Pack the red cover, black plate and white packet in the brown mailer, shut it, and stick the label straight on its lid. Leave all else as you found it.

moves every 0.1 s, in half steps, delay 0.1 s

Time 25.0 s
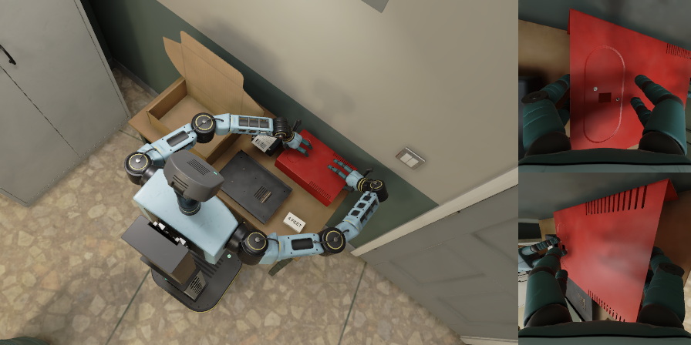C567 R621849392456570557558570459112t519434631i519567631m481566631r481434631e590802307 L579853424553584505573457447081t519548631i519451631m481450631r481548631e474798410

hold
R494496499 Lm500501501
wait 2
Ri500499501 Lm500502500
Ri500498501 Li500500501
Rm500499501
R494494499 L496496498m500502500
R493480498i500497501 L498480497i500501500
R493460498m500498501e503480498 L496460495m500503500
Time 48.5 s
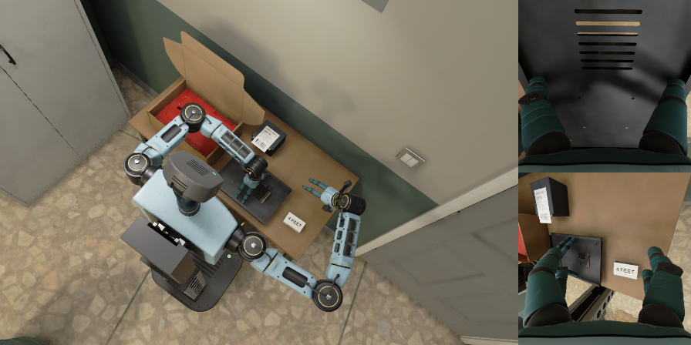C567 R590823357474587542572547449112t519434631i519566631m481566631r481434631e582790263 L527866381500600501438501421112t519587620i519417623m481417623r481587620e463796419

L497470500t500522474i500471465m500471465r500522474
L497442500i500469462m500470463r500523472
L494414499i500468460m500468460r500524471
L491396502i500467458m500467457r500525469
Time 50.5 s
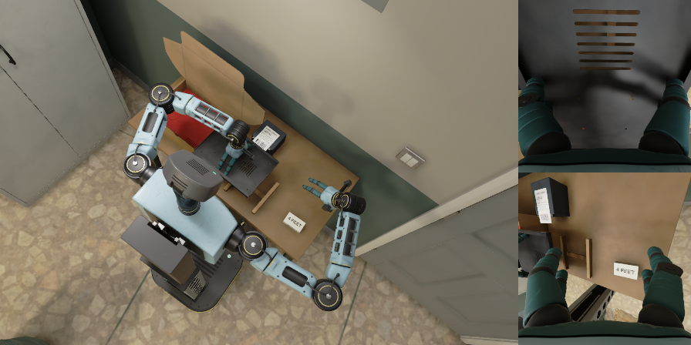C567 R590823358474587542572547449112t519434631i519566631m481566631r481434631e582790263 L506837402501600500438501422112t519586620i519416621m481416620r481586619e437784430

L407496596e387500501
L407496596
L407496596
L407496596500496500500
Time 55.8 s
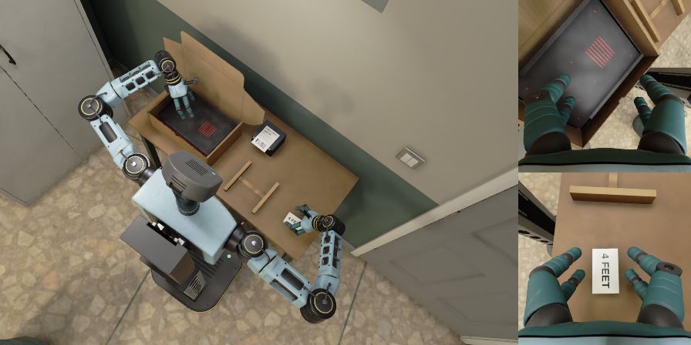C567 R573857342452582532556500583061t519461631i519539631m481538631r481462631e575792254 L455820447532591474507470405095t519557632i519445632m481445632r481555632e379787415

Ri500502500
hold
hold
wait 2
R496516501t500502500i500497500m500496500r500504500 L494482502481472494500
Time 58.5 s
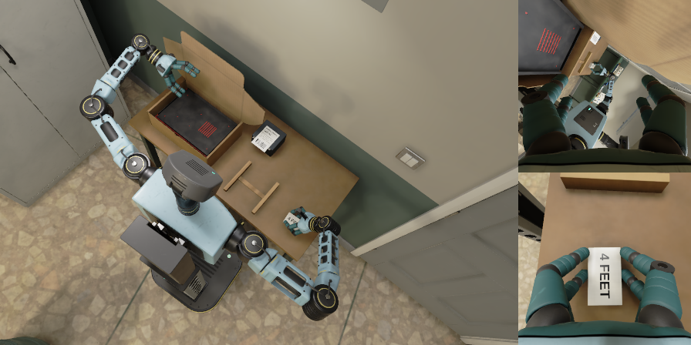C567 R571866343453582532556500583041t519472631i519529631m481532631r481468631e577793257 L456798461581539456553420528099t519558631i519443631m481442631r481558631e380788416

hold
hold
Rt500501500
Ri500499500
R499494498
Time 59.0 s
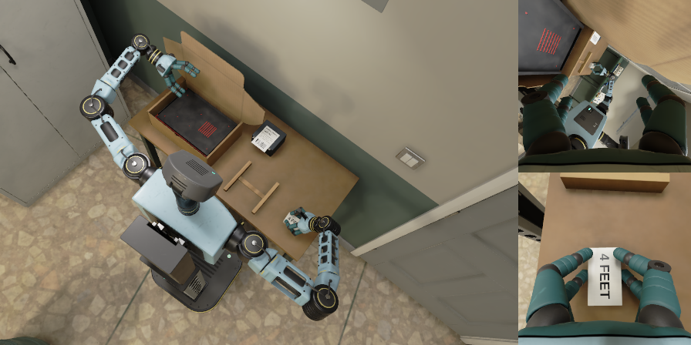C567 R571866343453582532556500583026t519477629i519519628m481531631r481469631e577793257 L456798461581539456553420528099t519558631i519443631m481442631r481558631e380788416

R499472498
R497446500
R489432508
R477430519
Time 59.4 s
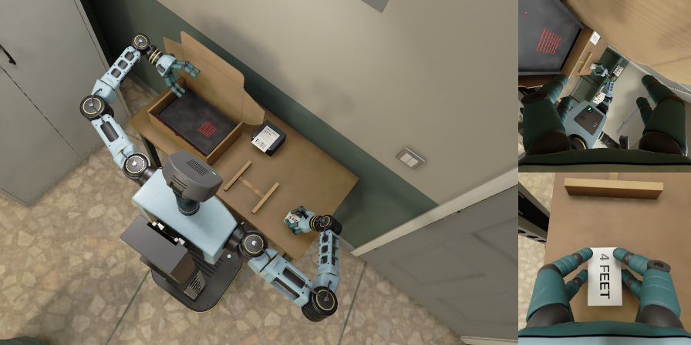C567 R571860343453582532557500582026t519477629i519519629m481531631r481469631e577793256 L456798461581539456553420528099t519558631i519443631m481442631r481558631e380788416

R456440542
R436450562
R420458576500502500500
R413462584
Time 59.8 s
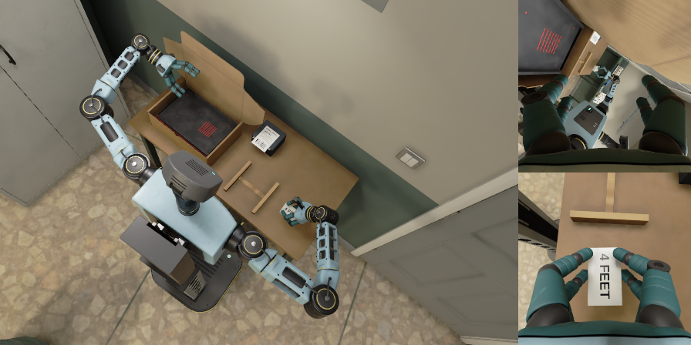C567 R564851351453582532556500583026t519477629i519519629m481531631r481469631e578793258 L456798461581539456553420528099t519558631i519443631m481442631r481558631e380788416

R410462586
R410462586503502500500e546490593
R410464586503504500500e540482602 Le502494499
R410464586e535478611
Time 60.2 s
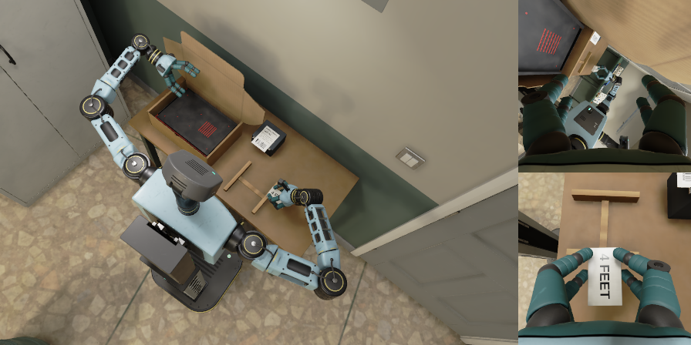C567 R549844366454583532558500582026t519477629i519519629m481531631r481469631e586792271 L456798461581539456553420528099t519558631i519443631m481442631r481558631e380788416

R410464586501504502500e528474619
R410462586e518472626
R411462588e508470628
R411462588503502500500e496470630
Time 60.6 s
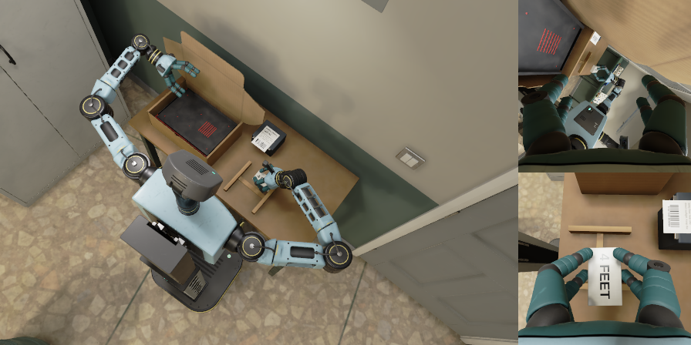C567 R533838382454583533559500581026t519477629i519519629m481531631r481469631e591788292 L456798461581539456553420528099t519558631i519443631m481442631r481558631e380788416

R410464586e485472628
R410464586503504500500e472468627
R410466586e463470622
R407470586e452474620
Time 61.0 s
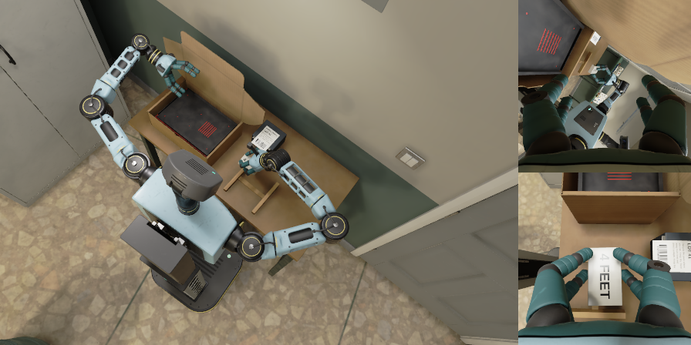C567 R518832397455583534560500580026t519477629i519519629m481530631r481469631e589782314 L456798461581539456553420528099t519558631i519443631m481442631r481558631e380788416

R406476584501502502500e443478614
R403482581e435480607
R400490581
R399494579
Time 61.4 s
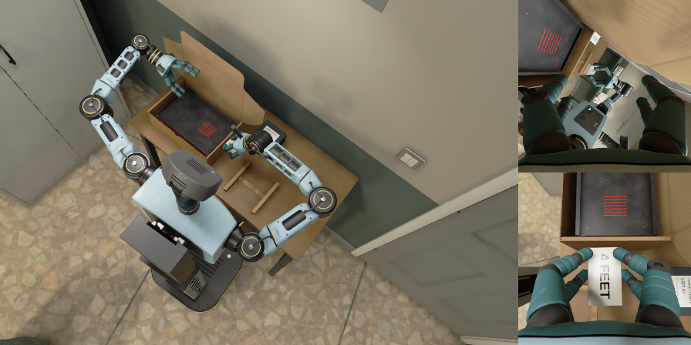C567 R501828412455583534561501579026t519477629i519519629m481531631r481469631e580778335 L456798461581539456553420528099t519558631i519443631m481442631r481558631e380788416

R396498579
R398498577
R398500577
R398498577
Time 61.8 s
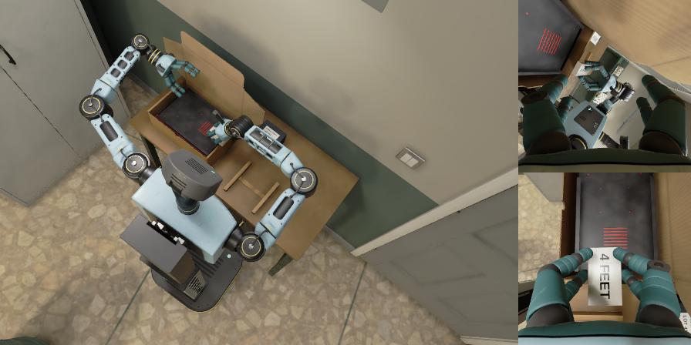C567 R484828426455583533561501579026t519477629i519519629m481531631r481469631e565777351 L456798461581539456553420528099t519558631i519443631m481442631r481558631e380788416

R396498579
R403498574
R431500551
hold
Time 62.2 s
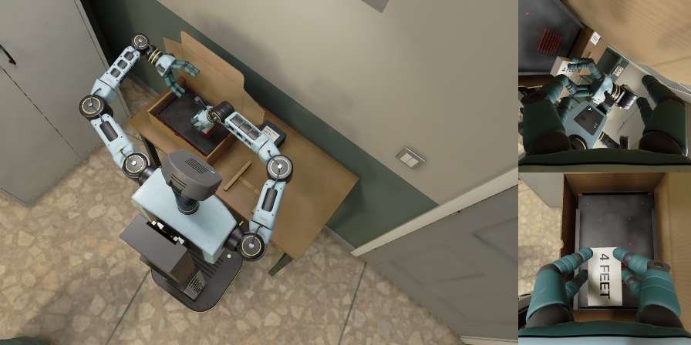C567 R466828439455583533561501580026t519477629i519519629m481530631r481469631e545780362 L455798461581539456553420528099t519558631i519443631m481442631r481558631e380788416

hold
hold
R503498498
hold
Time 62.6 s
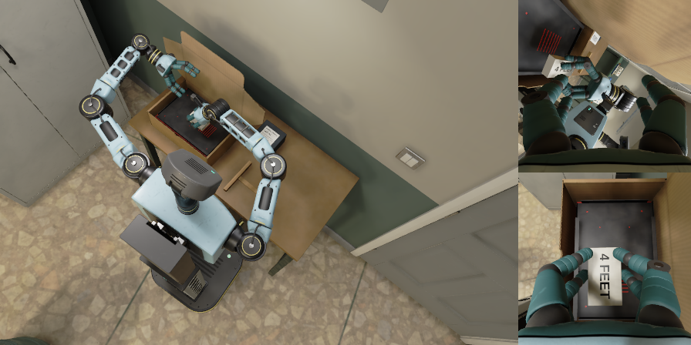C567 R464828441455582534561500579026t519477629i519519629m481530631r481469631e539781364 L456798461581539456553420528099t519558631i519443631m481442631r481558631e380788416

hold
hold
hold
hold
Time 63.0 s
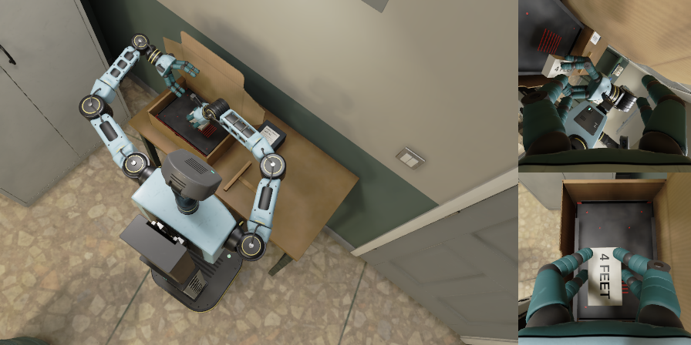C567 R464828441455582535561500579026t519477629i519519629m481530631r481469631e539781364 L455798461581539456553420528099t519558631i519443631m481442631r481558631e380788416

R502528499
R502556499
R502580499
R502580499
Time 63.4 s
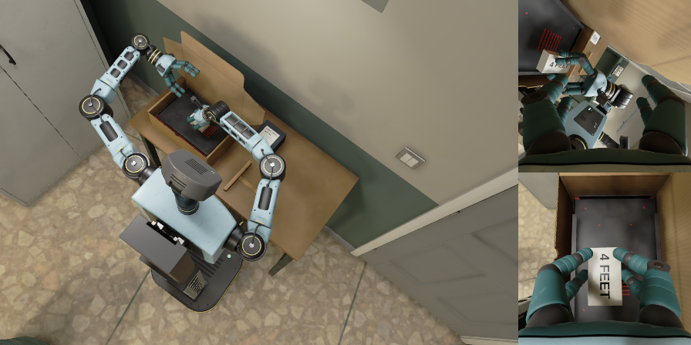C567 R464834442455582535561500579026t519477629i519519629m481530631r481469631e539783365 L456798461581539456553420528099t519558631i519443631m481442631r481558631e380788416

R502570499
R502554499
R500532497502502499500
hold
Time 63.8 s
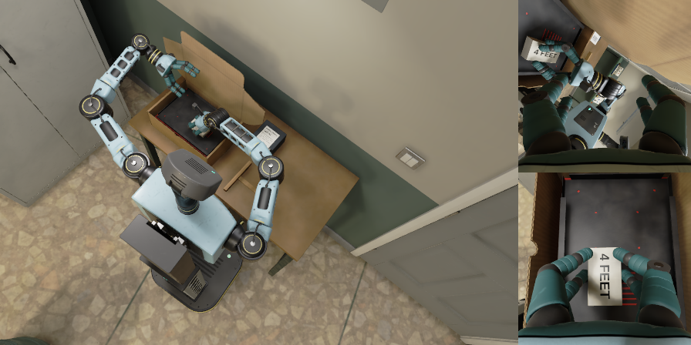C567 R464846442455582535561500579026t519477629i519519629m481530631r481469631e539789365 L456798461581539456553420528099t519558631i519443631m481442631r481558631e380788416

hold
hold
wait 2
R504500495
hold
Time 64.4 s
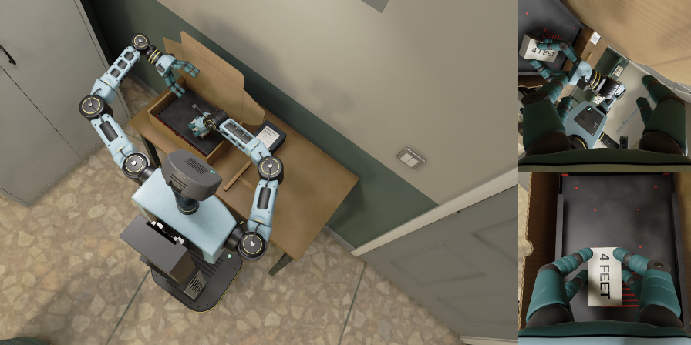C567 R464847442455582535562500579026t519477629i519519629m481531631r481470631e538790365 L456798461581539456553420528099t519558631i519443631m481442631r481558631e380788416

hold
hold
R502500496
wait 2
R500498497t500496502i500504502m500492500r500508500
R500496497t500482505i500521506m500509504r500491504
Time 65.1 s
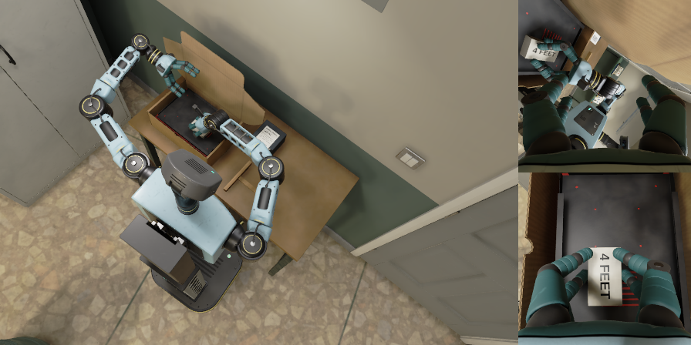C567 R464847442455582535562500579026t519477629i519519629m481531631r481470631e539790365 L456798461581539456553420528099t519558631i519443631m481442631r481558631e380788416

R500492497t500465503i500538504m500528502r500471502
R500490497t500464500i500539501m500533500r500466500
R499484496i500530497m500527497r500473497
R501476494t500488497
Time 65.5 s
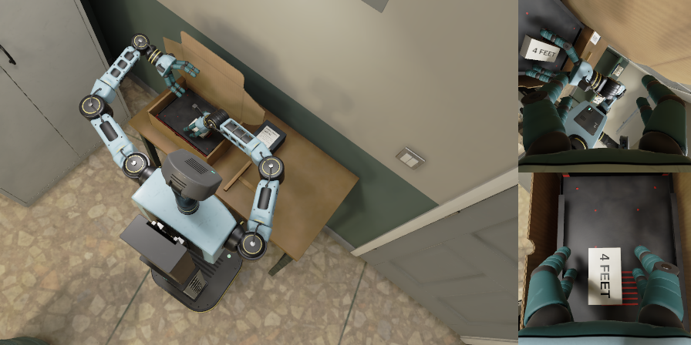C567 R464846442455582535562500579097t519441633i519554634m481557634r481443634e539789365 L456798461581539456553420528099t519558631i519443631m481442631r481558631e380788416

R502454496i500508498
R504434495t500498499r500494498e502464496
R513414491500506503500r500498499
R527410483499516506500
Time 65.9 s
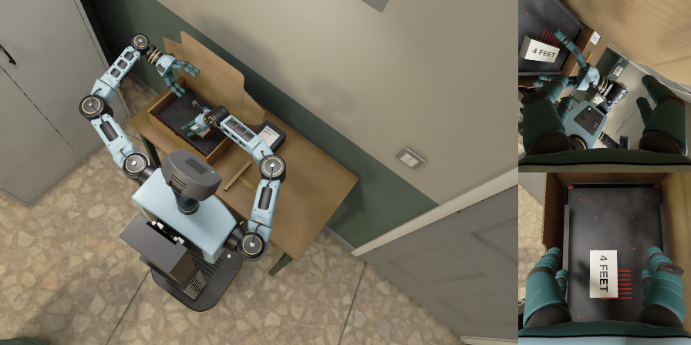C567 R465838442455582536562499579112t519434631i519566631m481566631r481434631e540786365 L456798461581539456553420528099t519558631i519443631m481442631r481558631e380788416

R558424467498532511500
R587446453497548517500
R609462442495558521500
R615470437495562524500
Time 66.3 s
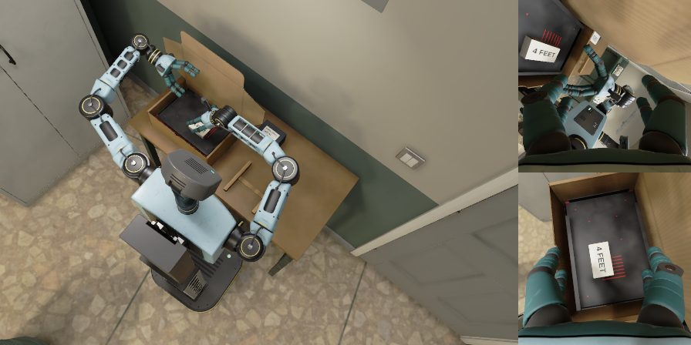C567 R475825437458579544576505564112t519434631i519566631m481566631r481434631e550776360 L455798461581539456553420528099t519558631i519443631m481442631r481558631e380788416

R615472437495564524500
R614474439494564522500
R614474439494564522500e568460410
R615474440494564522500e561468408
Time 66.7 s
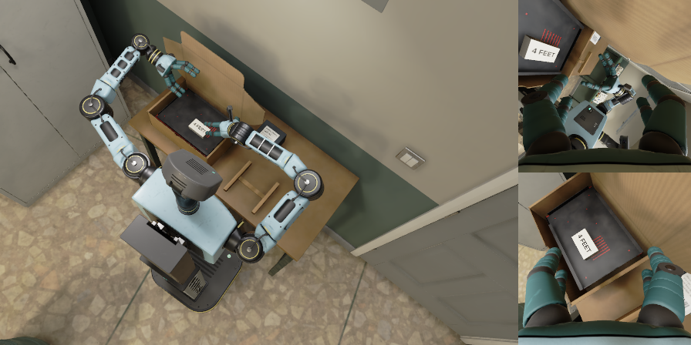C567 R495820427466575557593518532112t519434631i519566631m481566631r481434631e567767345 L456798461581539456553420528099t519558631i519443631m481442631r481558631e380788416

R618474441494564522500
R619476442497562522500
R619478445499562526500
R620480447500560527500
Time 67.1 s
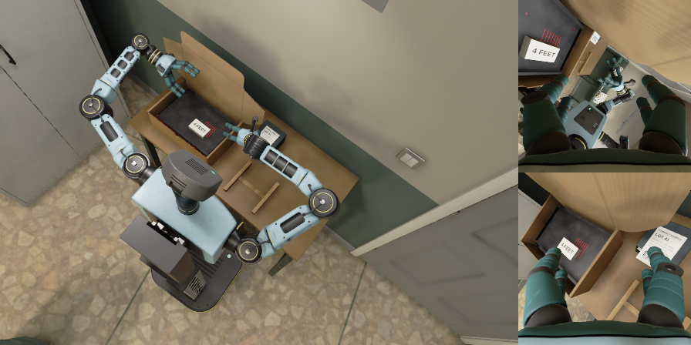C567 R515816417479572566595531496112t519434631i519566631m481566631r481434631e577763328 L456798461581539456553420528099t519558631i519443631m481442631r481558631e380788416

R621482448503560528500e543522396
R622486450504558529500e536528394
R623488451508558531500e531536393
R626490455509556533500e525546392
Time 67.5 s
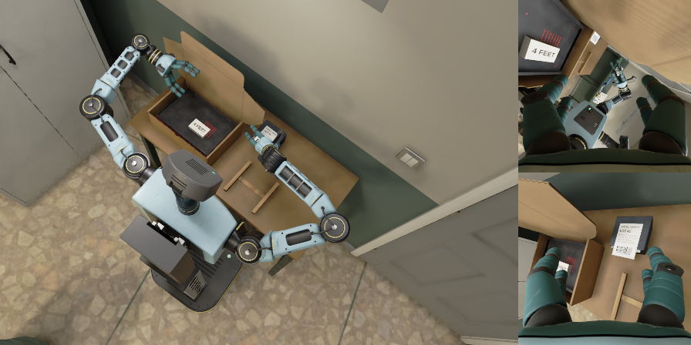C567 R536812409491568573581548466112t519434631i519566631m481566631r481434631e586766310 L456798461581539456553420528099t519558631i519443631m481442631r481558631e380788416

R627494456513556535500e516554397
R626496459516554535500
R628498461519554536500
R628498461519552536500
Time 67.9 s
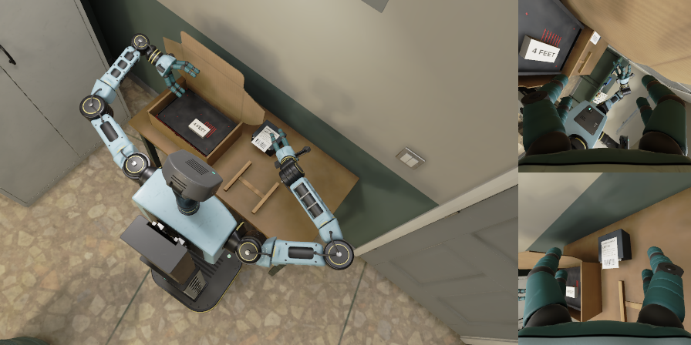C567 R557811402502561579554566448112t519434631i519566631m481566631r481434631e589775291 L456798461581539456553420528099t519558631i519443631m481442631r481558631e380788416

R628498461520552535500
R628498461520554535500
R629498462520554535500
R627498464519552536500
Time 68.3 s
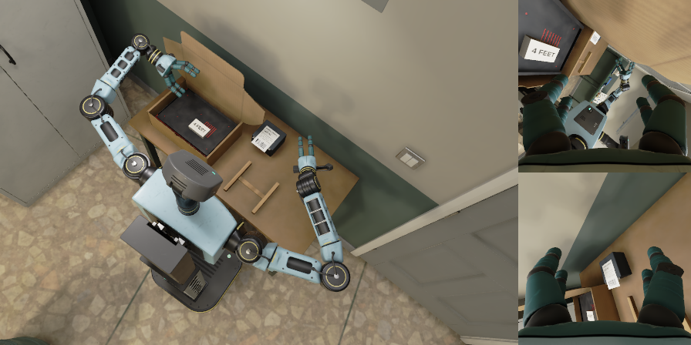C567 R580810396515553584521581445112t519434631i519566631m481566631r481434631e587785276 L456798461581539456553420528099t519558631i519443631m481442631r481558631e380788416

R627498464519552536500
R618496465519550533500
R583498474515536524500
R541498485
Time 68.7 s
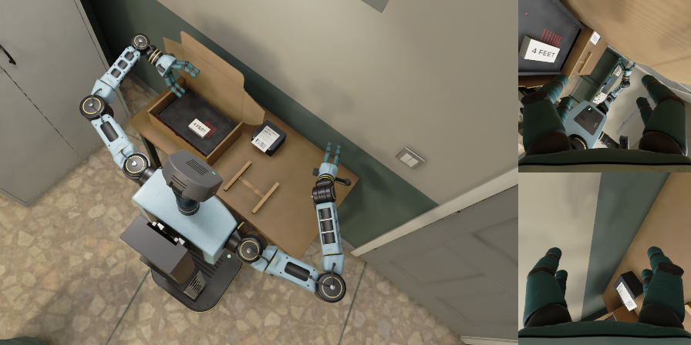C567 R601810390529548583488588454112t519434631i519566631m481566631r481434631e584790268 L456798461581539456553420528099t519558631i519443631m481442631r481558631e380788416

hold
hold
hold
hold
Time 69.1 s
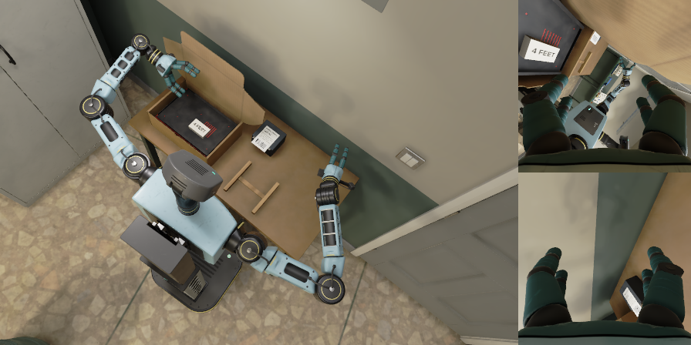C567 R604810389532547582483588457112t519434631i519566631m481566631r481434631e584790267 L456798461581539456553420528099t519558631i519443631m481442631r481558631e380788416

hold
R497498500
hold
hold
hold
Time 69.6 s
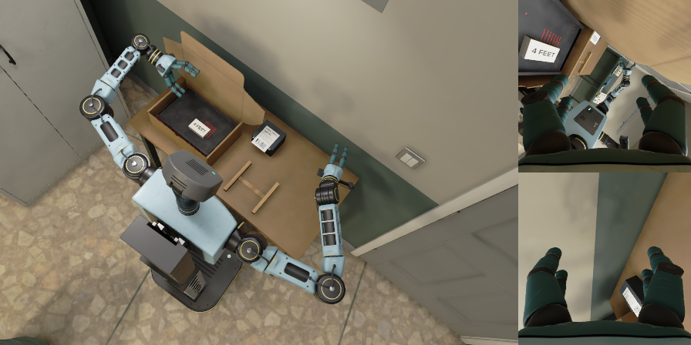C567 R604810389532547582483588456112t519434631i519566631m481566631r481434631e584790267 L456798461581539456553420528099t519558631i519443631m481442631r481558631e380788416

hold
B500502500
B498509499
B496519497
B494530495
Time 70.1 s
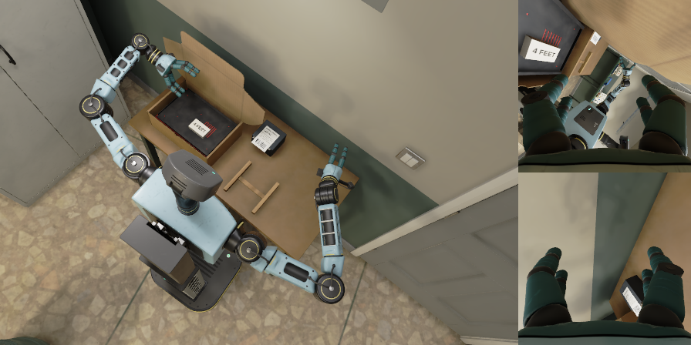C567 R603810389532547582483588457112t519434631i519566631m481566631r481434631e583790268 L455798461581539456554420528099t519558631i519443631m481442631r481558631e379788416

B492540494
B490549494
B489556493
B488561491
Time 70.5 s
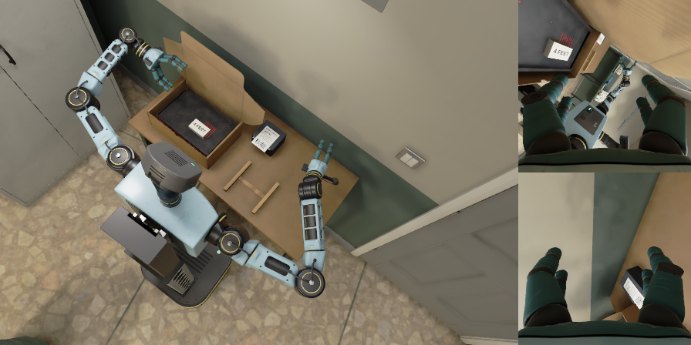C567 R587810394533547582482588457112t519434631i519566631m481566631r481434631e568790272 L440798468580539455554420527099t519558631i519443631m481442631r481558631e366788423

B487565490
R499500498 B487567491
B487567491
B487566491
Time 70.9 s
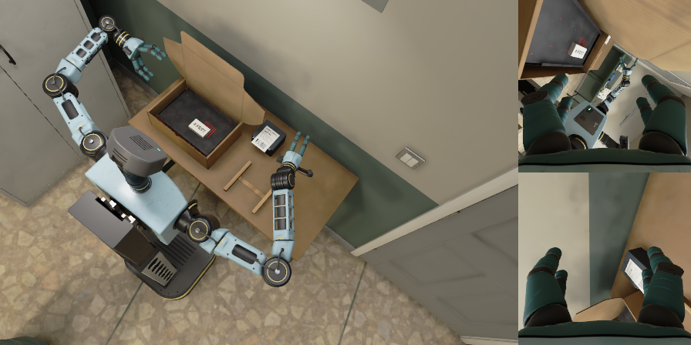C567 R564810401536547581481588457112t519434631i519566631m481566631r481434631e542790279 L419798479579539453554420525099t519558631i519443631m481442631r481558631e344788436

B488563491
B489558492
B490552493
B491544494
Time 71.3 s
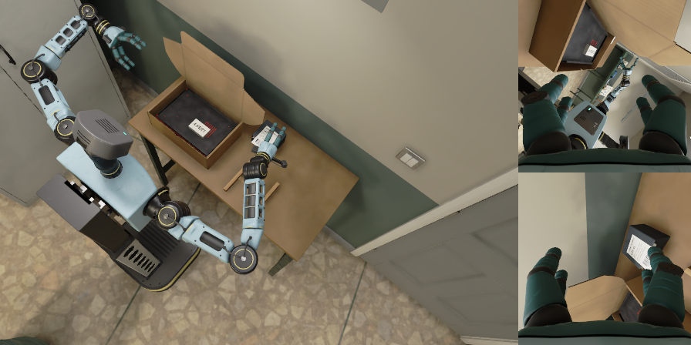C567 R542810409538547580480588458112t519434631i519566631m481566631r481434631e517790288 L399798491578539451555420524099t519558631i519443631m481442631r481558631e323788449

B493535495
B495525496
B497515497
hold
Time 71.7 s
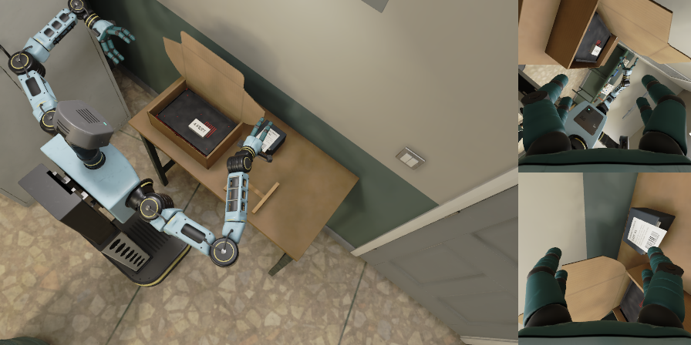C567 R530810413539547579480588458112t519434631i519566631m481566631r481434631e502790292 L388798497577539450555420523099t519558631i519443631m481442631r481558631e310788457

hold
hold
hold
hold
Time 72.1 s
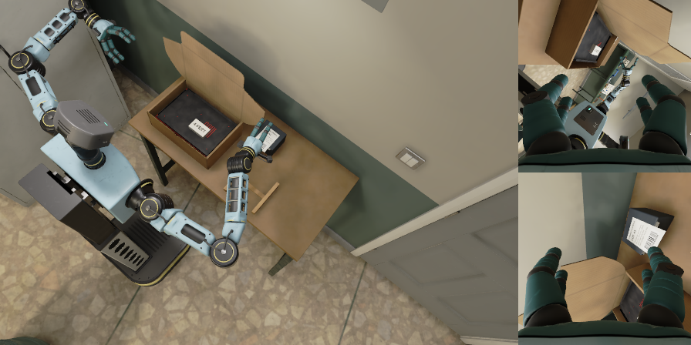C567 R531810412539547579479588458112t519434631i519566631m481566631r481434631e500790293 L389798496577539450555420523099t519558631i519443631m481442631r481558631e309788458

hold
hold
hold
hold
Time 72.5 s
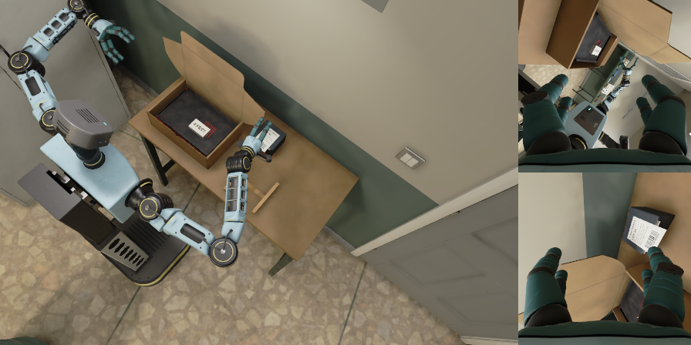C567 R530810413539547579480588458112t519434631i519566631m481566631r481434631e500790293 L389798497577539450555420523099t519558631i519443631m481442631r481558631e309788458

hold
hold
R533486511 L537486500
R566476524 L575474501
R591466540 L606464500
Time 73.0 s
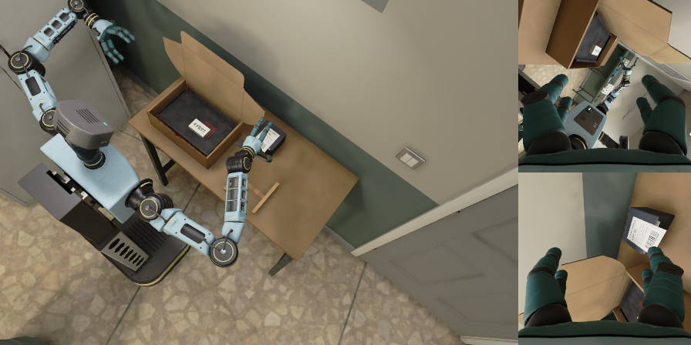C567 R531809413539547579480588458112t519434631i519566631m481566631r481434631e500790293 L390797497577539450555420523099t519558631i519443631m481442631r481558631e310788458

R589466550 L616462502
R569464564 L615460501500498500500
R546460577 L611460499
R527460591e523460597 L609460500
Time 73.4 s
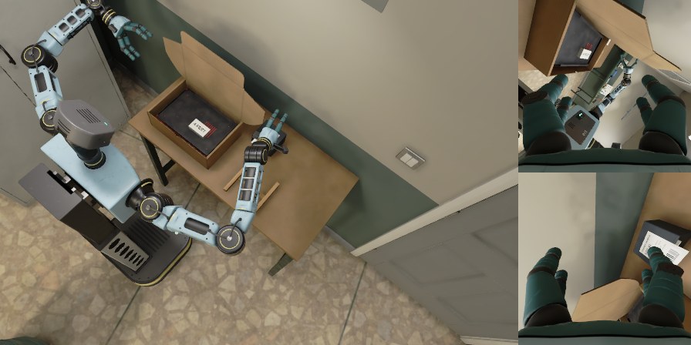C567 R546804421538547579479588457112t519434631i519566631m481566631r481434631e505785304 L409791497577539449556420523099t519558631i519443631m481442631r481558631e322785465

R516464595e516458597 L610460502
R508474570e509470574 L612460503
R503484537 L606462500500498500500
L574472496
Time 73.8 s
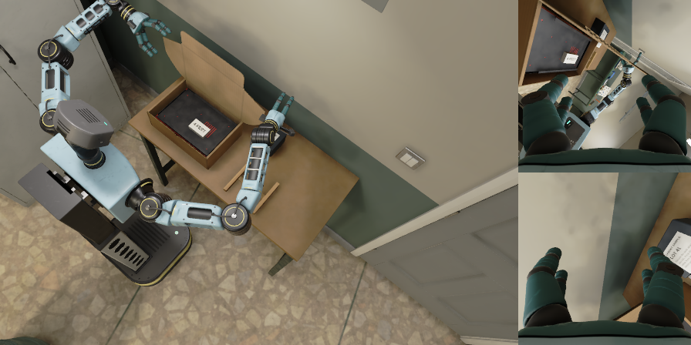C567 R550798437538547579479588458112t519434631i519566631m481566631r481434631e509779319 L428785498577539449556420523099t519558631i519443631m481442631r481558631e337781469

L537484494
hold
hold
hold
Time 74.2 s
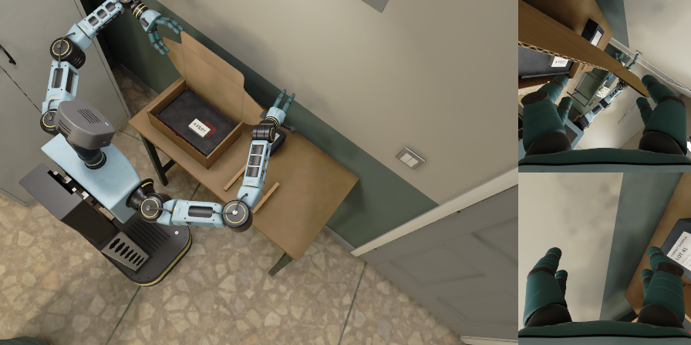C567 R551798438539547580479588458112t519434631i519566631m481566631r481434631e509778320 L438781498577539450556420524099t519558631i519443631m481442631r481558631e346779469

hold
hold
L516498510
L533498516
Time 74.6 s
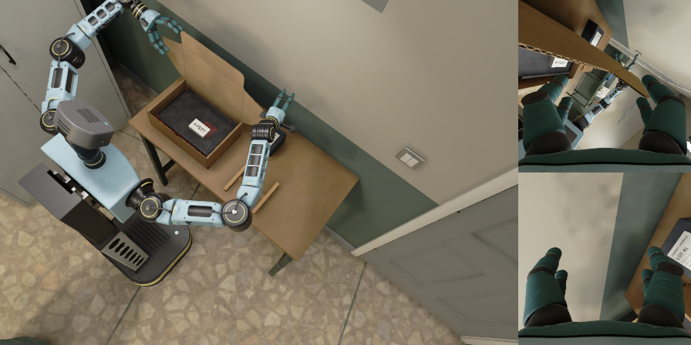C567 R551798438539547579479588458112t519434631i519566631m481566631r481434631e509778320 L438781498577539450556420524099t519558631i519443631m481442631r481558631e346779470

L548498509
L553500491
L556500470
L554498458503500500500
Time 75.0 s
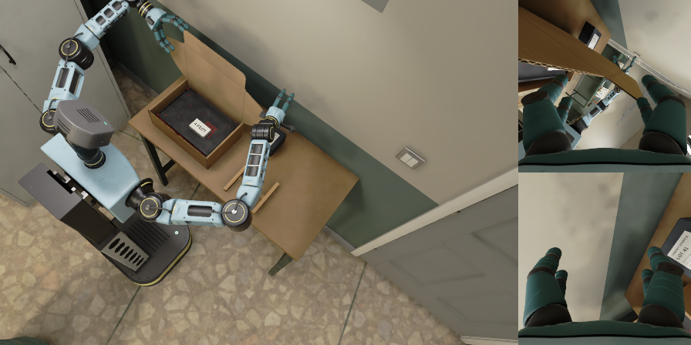C567 R551798439539547579480588458112t519434631i519566631m481566631r481434631e509778321 L444781501577539450555420524099t519558631i519443631m481442631r481558631e355779469

L546498455507502496500e507494499
L531500460513506491500
L512500465522510483500r500499500
L496502471528512481500
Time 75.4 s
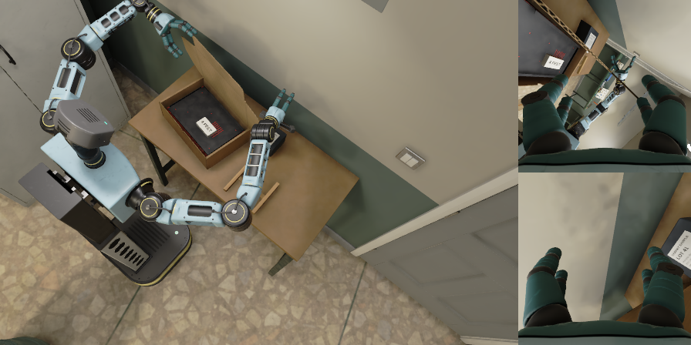C567 R551798438539547579480588458112t519434631i519566631m481566631r481434631e509778320 L452782495578538450554418522099t519558631i519443631m481442631r481559631e356778469

L489504478533514477500
L483508483531514475500
L483514483531514475500
L484518482531514475500
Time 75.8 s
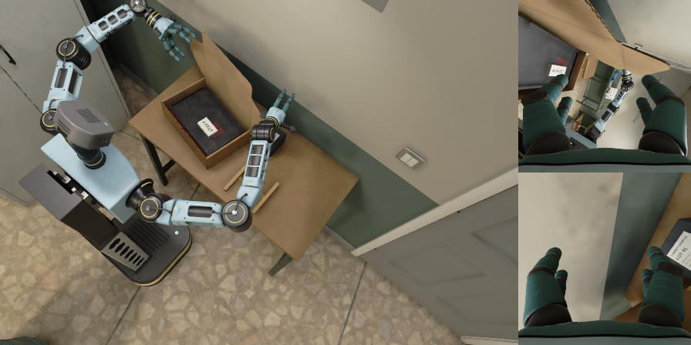C567 R551798438539547579479588458112t519434631i519566631m481566631r481434631e509778320 L452782491579537451544410502099t519558631i519443631m481442631r481558631e351780470

L486522483531516475500
L486528483531516475500
L486538483530516476500
L486546483530514476500
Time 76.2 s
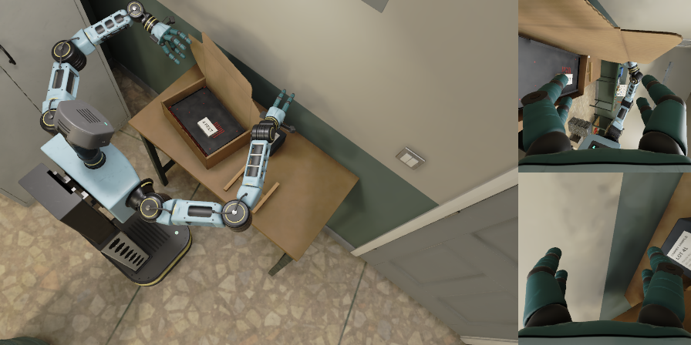C567 R551798438539547579479588458112t519434631i519566631m481566631r481434631e509778320 L449786488580534451529406482099t519558631i519443631m481442631r481558631e345784470

L487554485528514478500
L487558485528514478500
L488558486528514478500
L489560488527512479500
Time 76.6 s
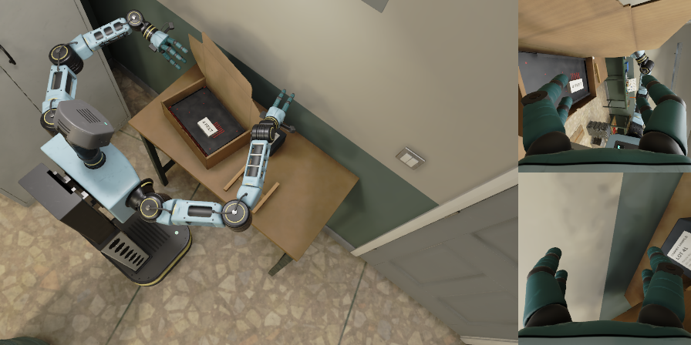C567 R551798438539547579479588458112t519434631i519566631m481566631r481434631e509778320 L447795486580532450514408463099t519558631i519443631m481442631r481558631e341790470

L491558492520508483500e492526499
L487554498512506489500e489518496
L471538509503502497500
L452522524498500501500
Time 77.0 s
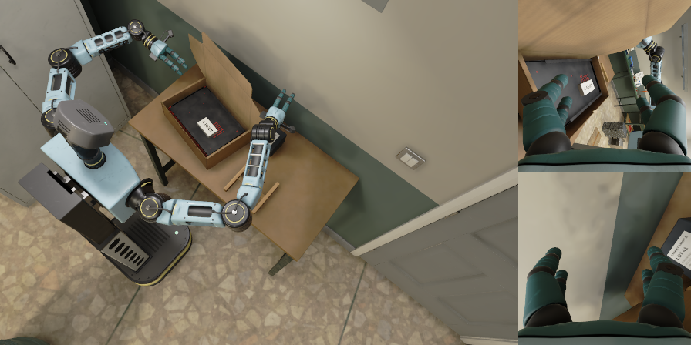C567 R551798438539547579479588458112t519434631i519566631m481566631r481434631e509778320 L446805484581530449502413451099t519558631i519443631m481442631r481558631e338795470

L435506535495496504500
L429498541494492505500
L432492541491480505500
L439490540487468506500
